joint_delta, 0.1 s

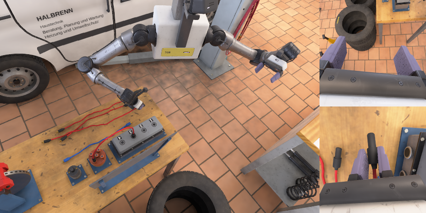R joints 16 63 -39 127 81 -78 95, 315 -251 103, -17 42 -89, 75 64 16, 21. L joints 18 65 29 117 114 -91 140, 387 412 476, 45 -71 -55, -89 -36 -27, 94. Torso joints 358. Camera 1040 -337 1263, -52 16 -84, 12 99 11

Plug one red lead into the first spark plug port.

R551470477535417444526479 L500500501500500500500500
